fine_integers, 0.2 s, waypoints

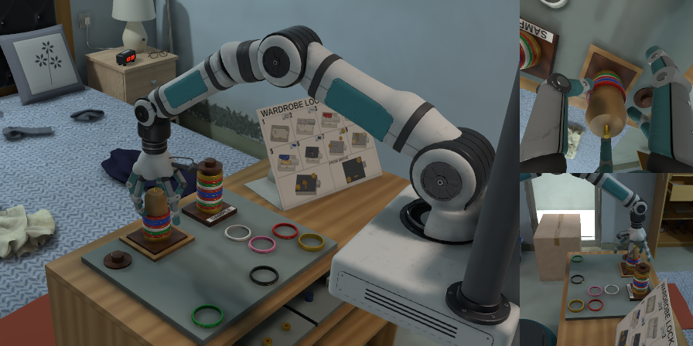R 750 3 128, 0 0 -100, 57 82 0, 72, tips 0 -44 146, 90 -29 145, 26 35 147, -27 35 146, -90 -29 145. Base. Camera -166 942 908, 49 -74 -47, -82 -57 5
75024,294,12786,9412,29953,27,7209,0,-4388,14649,8951,-2889,14463,2608,3518,14674,-2681,3548,14631,-8969,-2906,14526,0,0,0

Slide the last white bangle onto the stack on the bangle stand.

74551,-181,16382,9408,29959,13,9017,0,-5359,14649,10558,-3410,13489,3170,4338,14674,-3190,4364,14631,-10325,-3325,13703,-16,-8,0
